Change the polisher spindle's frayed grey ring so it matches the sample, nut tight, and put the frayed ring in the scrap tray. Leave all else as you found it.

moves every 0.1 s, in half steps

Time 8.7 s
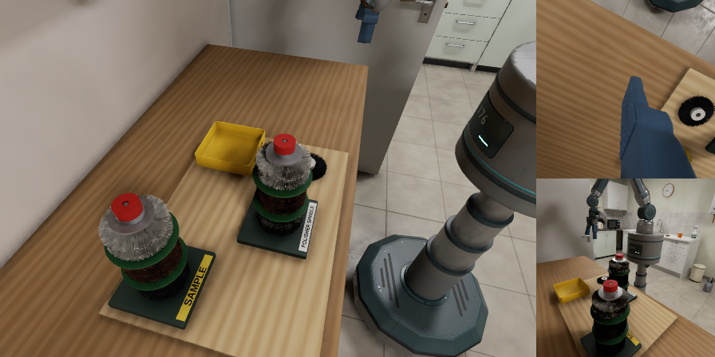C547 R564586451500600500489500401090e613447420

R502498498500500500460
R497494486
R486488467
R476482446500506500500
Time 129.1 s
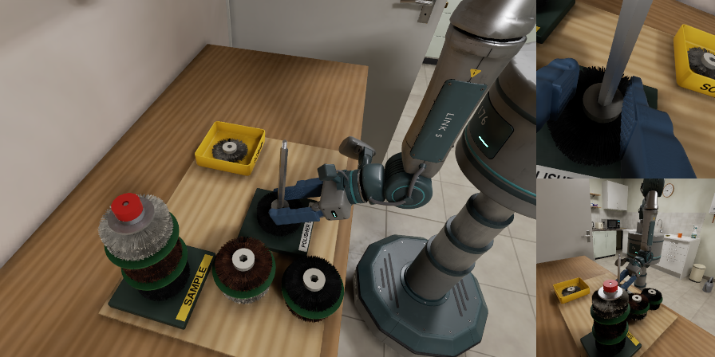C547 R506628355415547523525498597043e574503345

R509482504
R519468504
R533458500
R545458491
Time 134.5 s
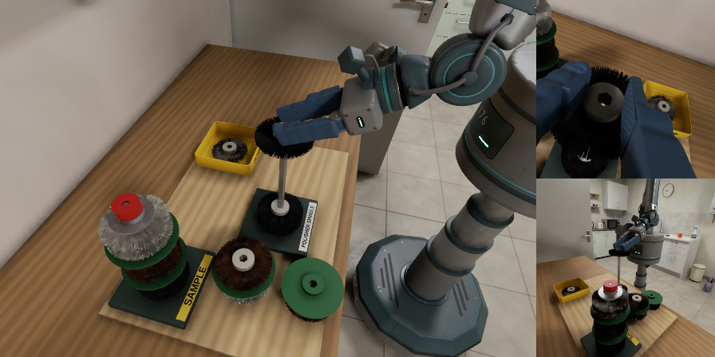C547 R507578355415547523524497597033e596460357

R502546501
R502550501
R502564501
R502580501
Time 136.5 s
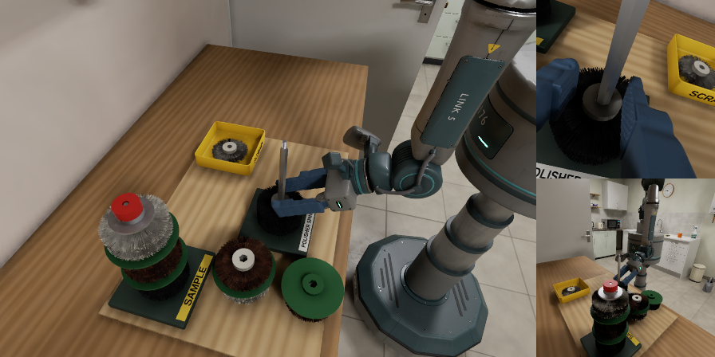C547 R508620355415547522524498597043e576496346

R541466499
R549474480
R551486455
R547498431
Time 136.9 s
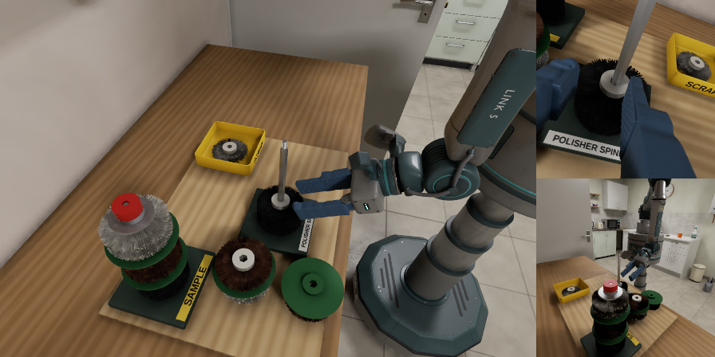C547 R518616348415547522524498597043e582491340

R538506417
R528512411
R519516409
R513522410
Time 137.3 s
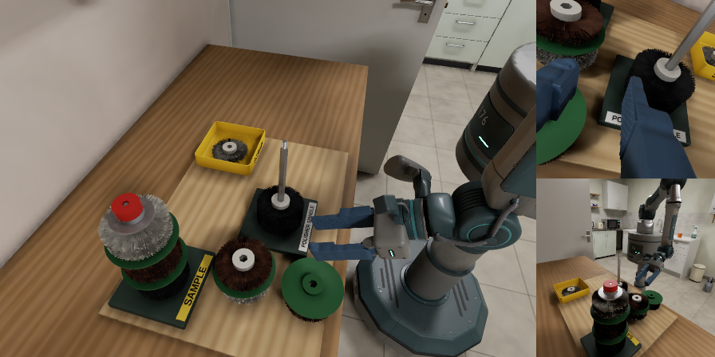C547 R523619328415547523525497597043e591495326

R507526412
R503530427
R496528451
R496520476
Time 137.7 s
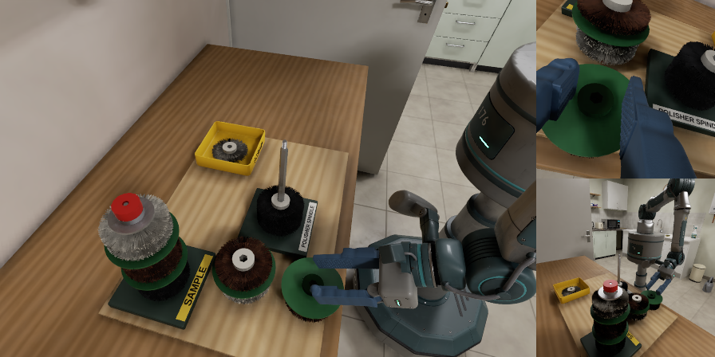C547 R523626314415547523525497597043e596503317

hold
hold
hold
hold
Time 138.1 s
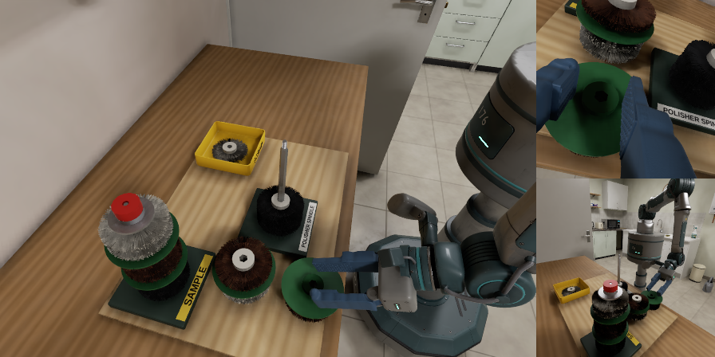C547 R523627313415547523524498597043e596504317

R494504501
R490512502
R488516503
R492512500
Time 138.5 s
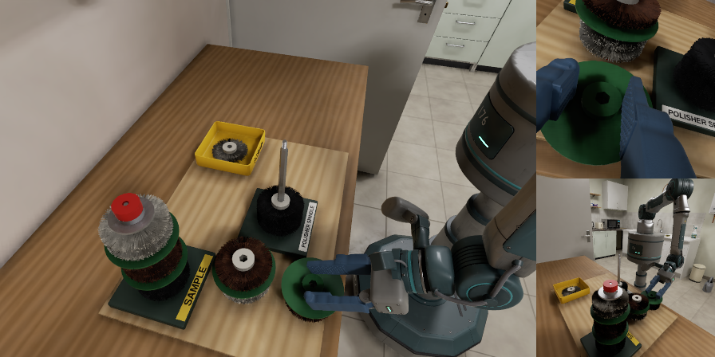C547 R521630314415547523524497597043e594507317

R496504499
R500500502
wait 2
R503498503500500500485
hold
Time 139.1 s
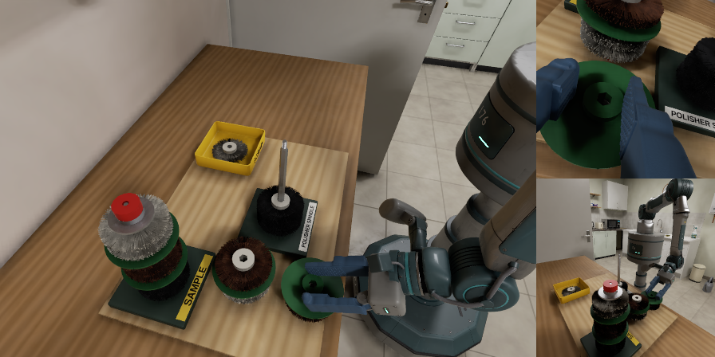C547 R520630313415547523524498597043e594508317

hold
hold
hold
hold
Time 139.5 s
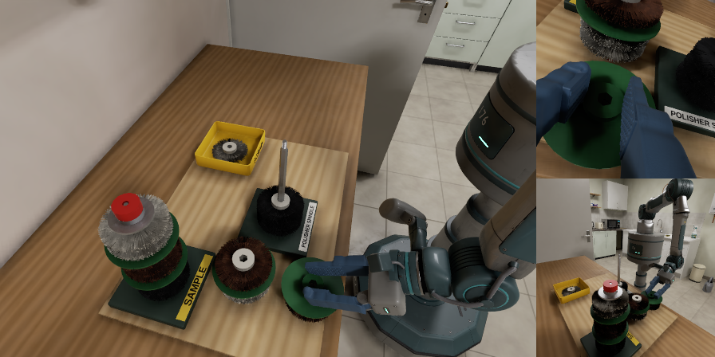C547 R520630313415547523524498597033e594508317

R502486501500500500493
R505464503500500500504
R506434509
R506408517
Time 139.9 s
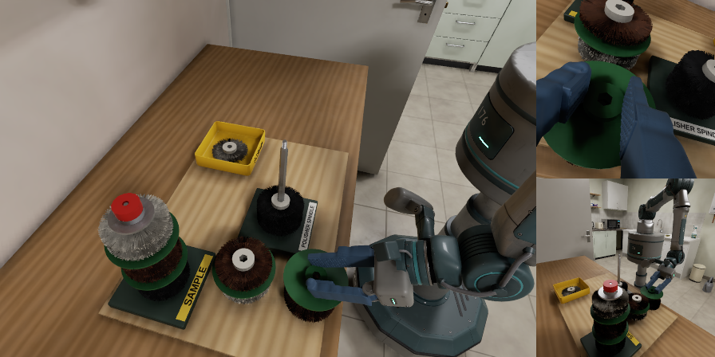C547 R521621314415547522524497597033e595501319

R504396524
R497392530
R490396535
R483398543
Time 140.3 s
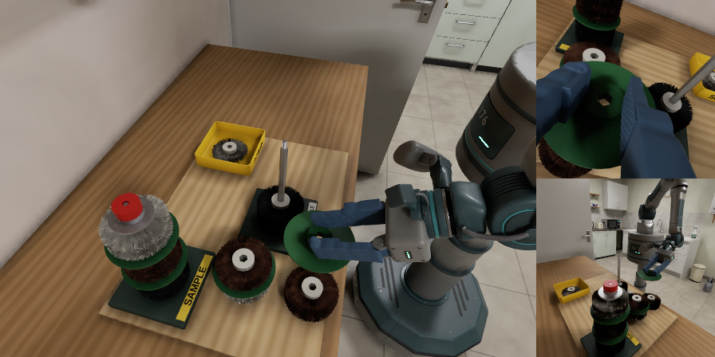C547 R520599321415547522524497597033e598481328

R479402550
R476408555
R472418564
R466430576
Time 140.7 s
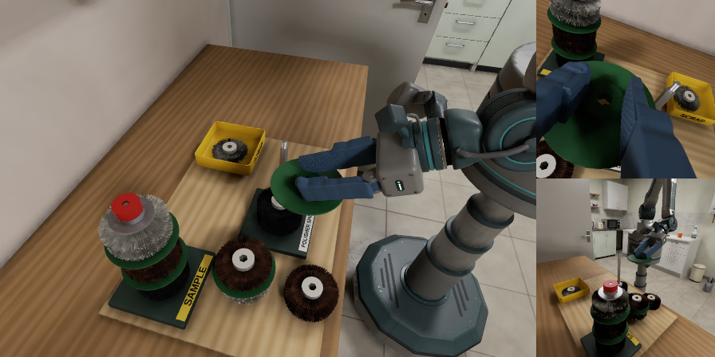C547 R513580334415547522524497597033e601465342

R467450586
R469474596
R476496584
R487514560
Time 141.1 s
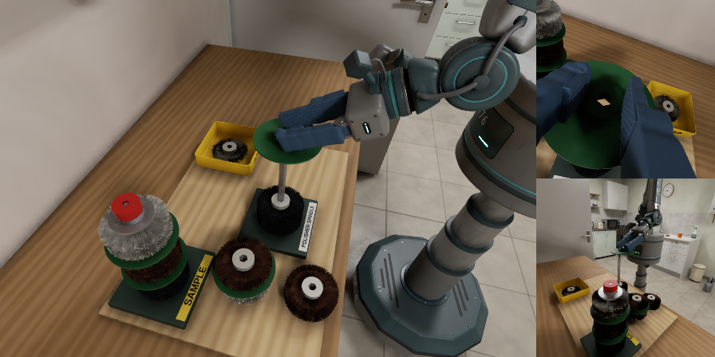C547 R507577352415547522524498597033e598459355

R498518533
R501508514500502500500
R503500505
hold
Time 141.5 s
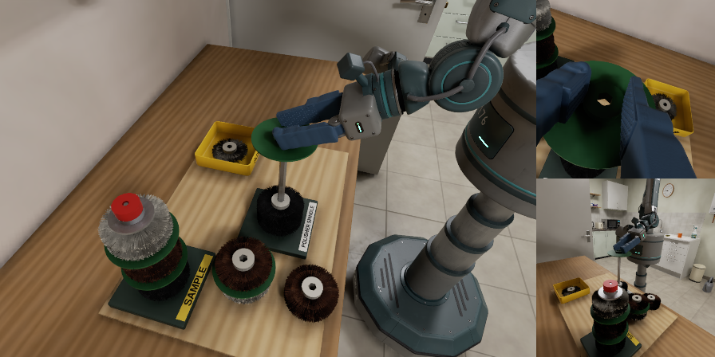C547 R507579355415547523525497597033e596461357

hold
hold
R502512501
R502528501498502500500
R502540501
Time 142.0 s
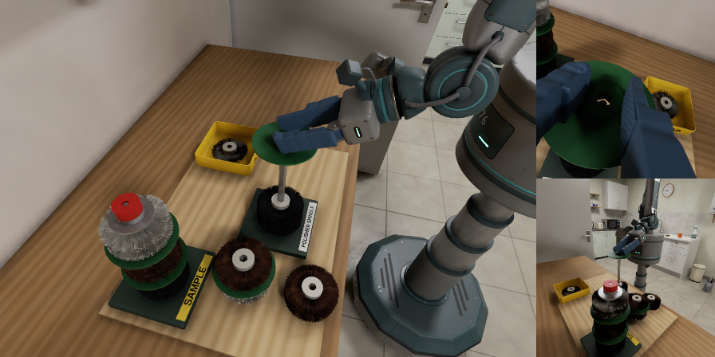C547 R507582355415547523525498597033e594463355

R502546501
R502556501501500502500
R502568501
R502582501
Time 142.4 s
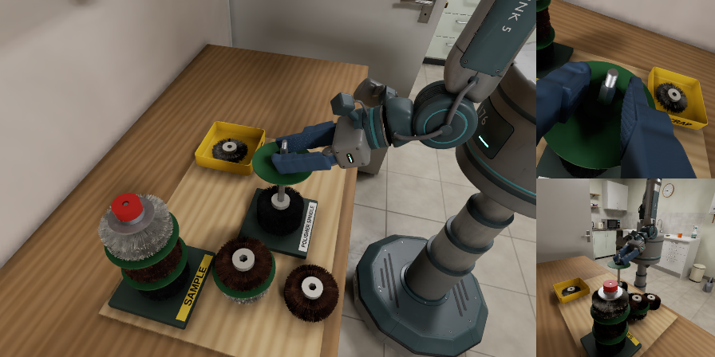C547 R507593355415547524526498597033e587474351

R502588501
R502588501
R502580501
R502558501
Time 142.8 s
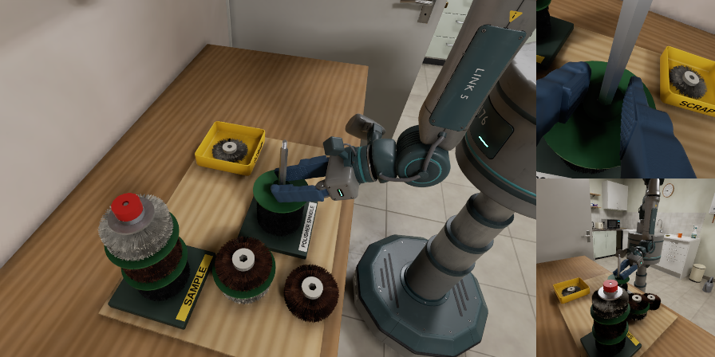C547 R507614355415546524526498597033e578491347

R502536501
R502516501
hold
hold
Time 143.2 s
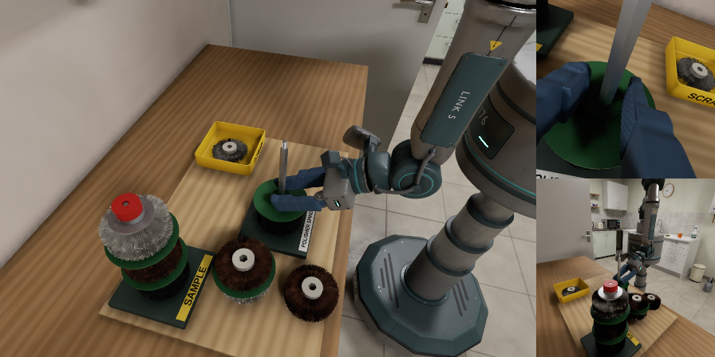C547 R507619355415546524526498597033e576496346

R502500501499500498510
hold
hold
R502498501500500500500
